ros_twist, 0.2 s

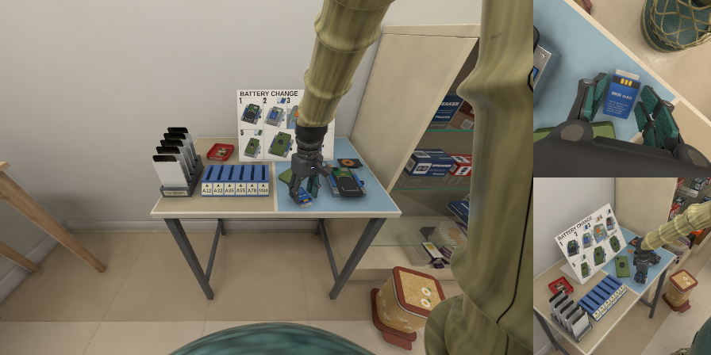R 572 -190 33, -6 -2 -100, -25 97 0, 56. Base. Camera 135 -11 467, 77 -10 -63, -12 -99 0

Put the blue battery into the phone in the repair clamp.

twist: {linear: {x: 0.000, y: 0.000, z: 0.000}, angular: {x: 0.00, y: 0.00, z: 0.00}}
gripper: {position: 0.035}
cmd_vel: {linear: {x: 0.000, y: 0.000}, angular: {z: 0.00}}
